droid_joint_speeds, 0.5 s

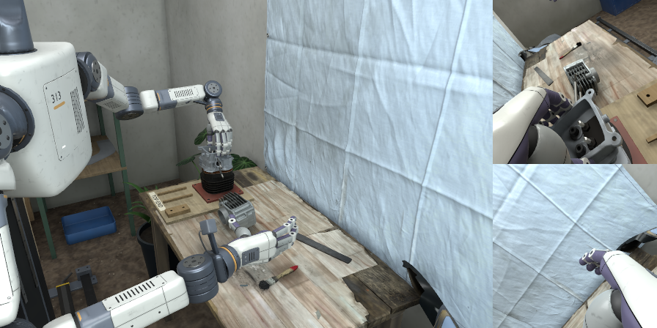R joints 10 29 -33 101 105 -12 14, 538 -28 259, 13 99 0, 99 -13 0, 96, tips 15 -23 117, 21 117 117, 4 118 119, -13 118 115, -28 114 95. L joints 3 59 14 65 95 -99 -83, 385 563 180, -13 -13 -98, -48 88 -5, 66, tips 16 -12 125, 21 -96 126, 3 -91 126, -12 -88 122, -27 -89 109. Torso joints 660. Base. Camera 499 -807 764, 0 91 -42, 100 -1 0

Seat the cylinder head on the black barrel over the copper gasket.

[0.00, 0.00, 0.01, 0.00, 0.00, -0.01, -0.01, 0.00, 0.000, 0.000, 0.000, 0.000, 0.000, 0.000, 0.000, 0.000, 0.000, 0.000, 0.000, 0.000, 0.000, 0.000, 0.000, 0.00, 0.01, 0.00, 0.01, 0.00, 0.00, 0.01, 0.46, 0.000, 0.000, 0.000, 0.000, 0.000, 0.000, 0.000, 0.000, 0.000, 0.000, 0.000, 0.000, 0.000, 0.000, 0.000, 0.001, 0.000, 0.000, 0.000]
